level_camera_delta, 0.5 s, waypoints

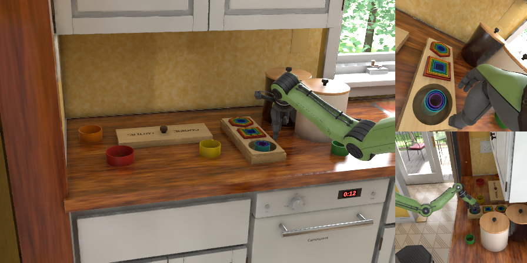R 281 620 1467, 0 100 1, 19 -1 98, 63, tips 15 8 125, 24 85 126, 6 86 126, -10 40 66. Base. Camera 710, 1 39 92, 100 -2 0

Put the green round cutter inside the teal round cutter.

R528500497500516500500t500500500i500500500m500500500r500500500 B500500500
